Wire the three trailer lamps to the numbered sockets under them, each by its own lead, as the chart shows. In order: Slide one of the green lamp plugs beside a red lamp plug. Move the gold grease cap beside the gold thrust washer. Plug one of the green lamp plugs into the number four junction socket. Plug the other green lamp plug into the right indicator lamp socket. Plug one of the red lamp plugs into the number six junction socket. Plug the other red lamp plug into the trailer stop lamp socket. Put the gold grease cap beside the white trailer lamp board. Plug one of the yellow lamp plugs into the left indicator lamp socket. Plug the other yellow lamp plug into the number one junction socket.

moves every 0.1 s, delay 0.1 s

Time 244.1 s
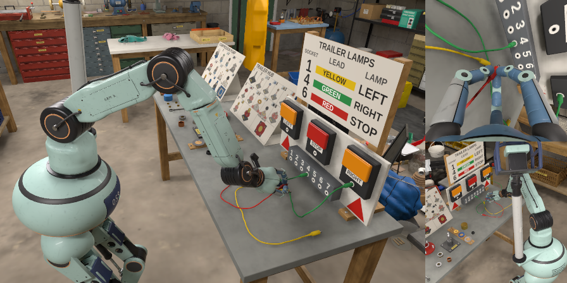C530 R568670463572554544568458440009t500487647i508504645m488508647e476563447

R541501493500516499500i499499499m504493497
R535502497500513499500t500505498i498499499m505493497
R526502500500509499500
R518502503500506499500
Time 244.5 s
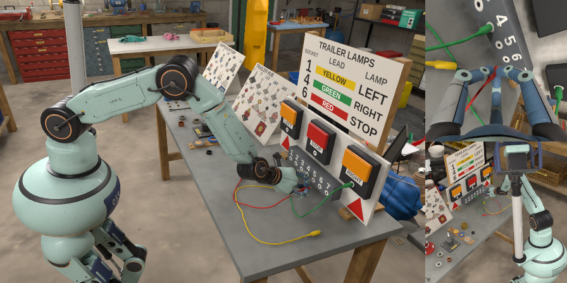C530 R583671461579553530556458429007t500487647i506504644m488508647e479569451

R509502502t500504498i500500501m504494497
Ri501501501m503494498
hold
hold
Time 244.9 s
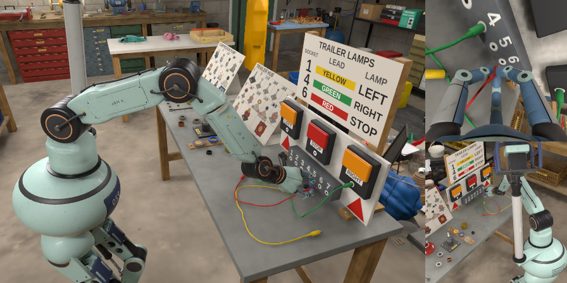C530 R586671462580553528554457427008t500487647i507504645m488508647e480570452

R502498501499501502500
R504496502499502504500
R505497502499501503500
R505499501
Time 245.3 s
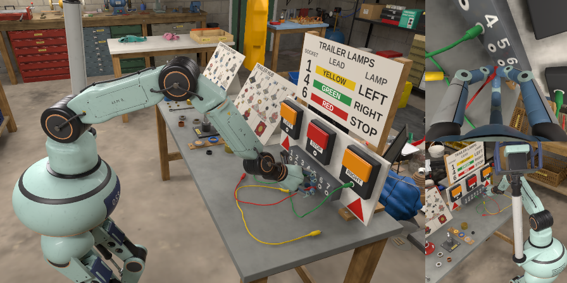C530 R587670462579556526554458427008t500487647i507504645m487507647e480569453

R504500501
R504500501
R503500501
R502500501
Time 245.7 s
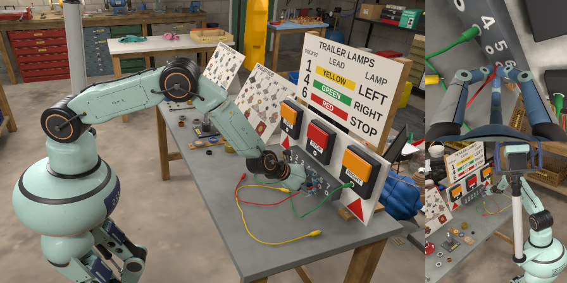C530 R589670463578556526554458427008t500487647i507504645m487507647e480571453

R502500501
R503500501
Rt500503499m505495497
hold
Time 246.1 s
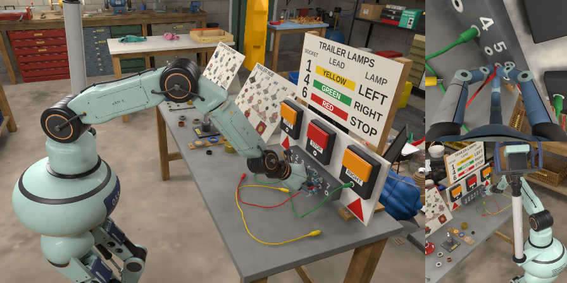C530 R589670463578556526554458427009t500487647i507504645m487507647e480571454

hold
hold
Rt500505498i500499500m506496497
Ri499499499
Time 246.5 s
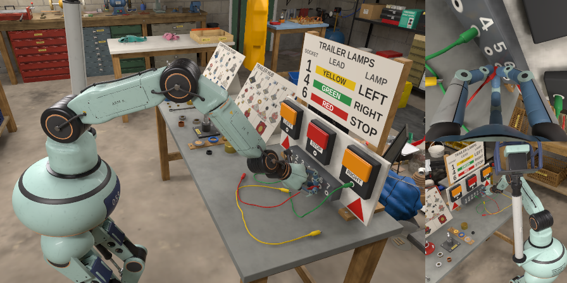C530 R589670463578556526554458427009t500486647i507504645m487507647e480571454

Rm507495496
hold
hold
R502500500
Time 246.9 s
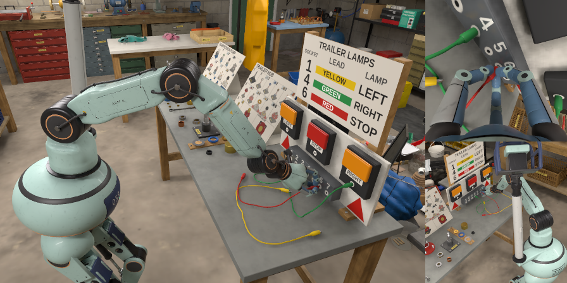C530 R589670463578556526554458427007t500487647i506504644m488507647e480571454

hold
R502500501
hold
hold
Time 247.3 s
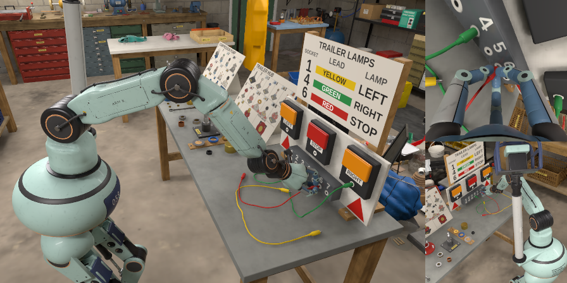C530 R589670463578557526554458427007t500487647i506504644m488507647e480571454

hold
hold
hold
hold
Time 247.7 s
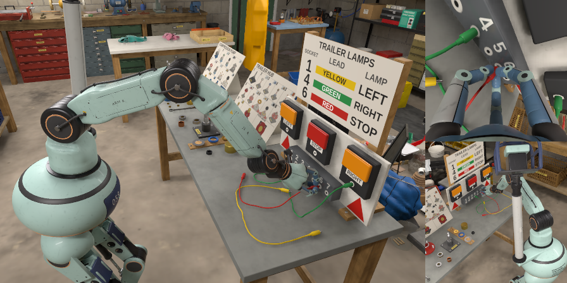C530 R589670463578557526554458427007t500487647i506504644m488507647e480571454

hold
hold
Rt500503499m503497499
R500501500501500498500t500501500m501500500
R499502500504500494500t500498500i502501500m498501500
